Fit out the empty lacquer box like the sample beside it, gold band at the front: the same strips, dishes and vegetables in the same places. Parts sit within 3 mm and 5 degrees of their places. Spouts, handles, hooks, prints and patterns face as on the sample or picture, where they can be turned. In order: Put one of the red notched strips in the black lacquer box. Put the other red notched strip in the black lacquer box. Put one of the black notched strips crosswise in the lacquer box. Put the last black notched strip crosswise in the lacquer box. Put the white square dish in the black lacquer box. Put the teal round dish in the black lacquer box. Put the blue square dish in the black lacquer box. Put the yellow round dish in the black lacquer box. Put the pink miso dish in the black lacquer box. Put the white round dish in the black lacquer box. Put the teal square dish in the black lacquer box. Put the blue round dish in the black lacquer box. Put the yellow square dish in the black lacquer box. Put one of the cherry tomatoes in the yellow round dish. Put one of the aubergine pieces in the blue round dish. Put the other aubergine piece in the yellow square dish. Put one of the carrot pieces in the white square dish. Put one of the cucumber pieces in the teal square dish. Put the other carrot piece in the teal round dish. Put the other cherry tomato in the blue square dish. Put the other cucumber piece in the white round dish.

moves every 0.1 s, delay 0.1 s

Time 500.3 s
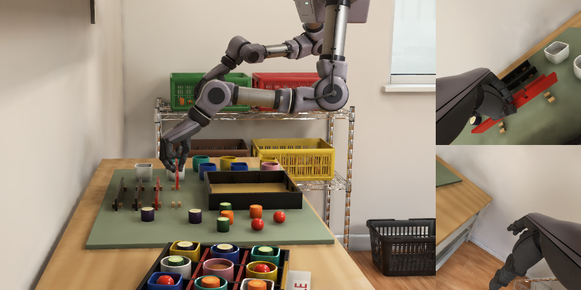C511 R492575827500600500400500492096t515488623i526605624m505606625r484606622l460602603e593520857 L473594648499600500600501508001t517463625i521447624m505447625r489460566l473462560e576551666

L556496505
L557499504
L558501504
L557501504
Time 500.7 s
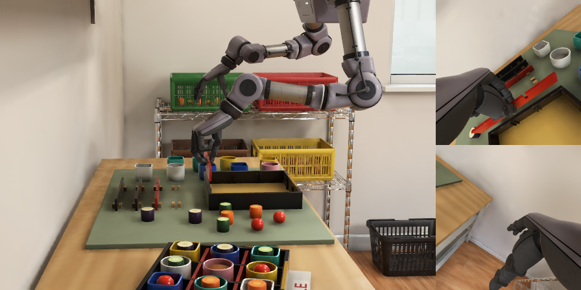C511 R492575827500600500400500492096t515488623i526605624m505606625r484606622l460602603e593520857 L496593650500600500600500508001t517463625i521447624m505447625r489460566l473462560e601547662

L558501504
L556500504
L555503504
L549506504
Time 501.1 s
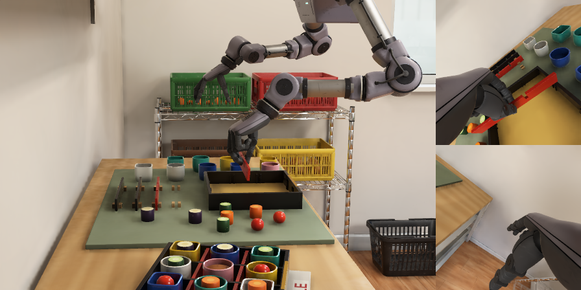C511 R492575827500600500400500492096t515488623i526605624m505606625r484606622l460602603e593520857 L520593652500600500600500508001t517463625i521447624m505447625r489460566l473462560e625535658

L532513502
L514518501
L502513500
L500506500
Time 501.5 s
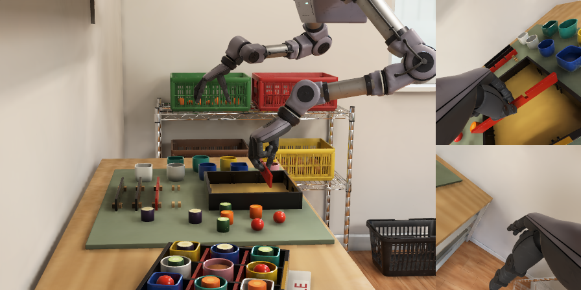C511 R492575827500600500400500492096t515488623i526605624m505606625r484606622l460602603e593521857 L529599653500600500600500508001t517463625i521447624m505447625r489460566l473462560e631531660

hold
hold
L499500500498500497500
L499500500497500495500
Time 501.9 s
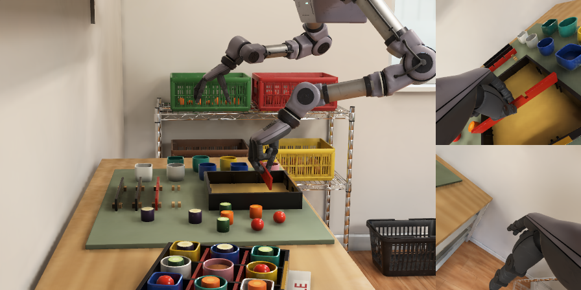C511 R492575827500600500400500492096t515488623i526605624m505606625r484606622l460602603e593521857 L529599652501600499600499508001t517463625i521447624m505447625r489460566l473462560e631531661

L498500500497500494500
L499501500498501495500
L499503500499500497500
L500504500
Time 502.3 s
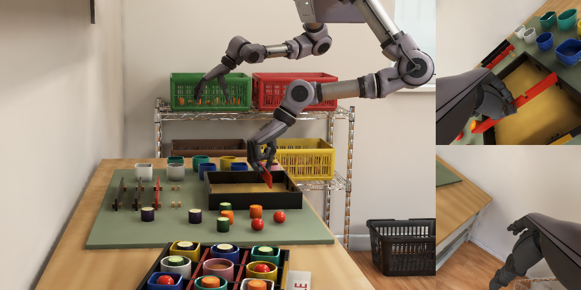C511 R492575827500600500400500492096t515488623i526605624m505606625r484606622l460602603e593521857 L528600652508600496599492507001t517463625i521447624m505447625r489460566l473462560e628534663

L500504500
L500503501
L500503501501500500500
L500503500
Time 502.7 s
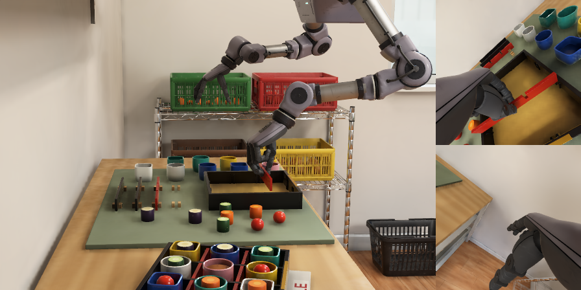C511 R492575827500600500400500492096t515488623i526605624m505606625r484606622l460602603e593521857 L529602653508600497599492508001t517463625i521447624m505447625r489460566l473462560e628535664

L499501499501500500500
hold
L500500500
hold
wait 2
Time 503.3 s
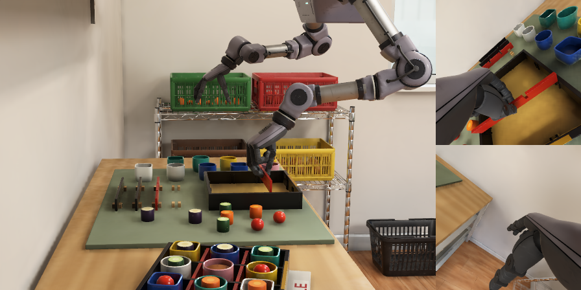C511 R492575827500600500400500492096t515488623i526605624m505606625r484606622l460602603e593521857 L528602652508600498599492508001t517463625i521447624m505447625r489460566l473462560e627535664

hold
L500501500500501499500
L500502500
L500503500
hold
L500502500
